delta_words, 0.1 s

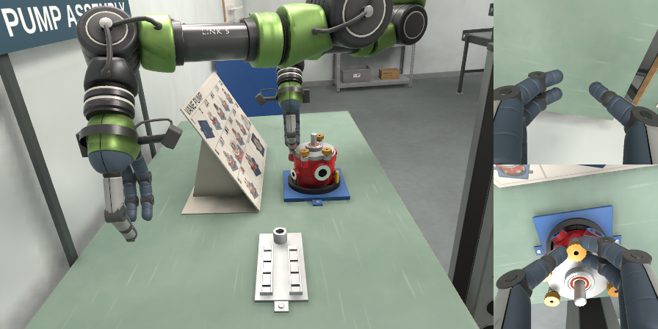R 85 342 867, 1 100 1, 12 -1 99, 14, tips 0 -17 145, 12 13 146, -12 14 146. L -180 266 430, 0 100 0, 2 0 -100, 30, tips 0 24 145, 12 -23 147, -12 -23 146. Base. Camera 1319, -4 41 91, 100 9 0

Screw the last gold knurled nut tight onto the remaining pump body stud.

R up 1 near 1 tipnear 1 cw 33 tipleft 1 close 14t500509497i500494498m500494498 L right 0t500500500i500500500m500500500 B500500500
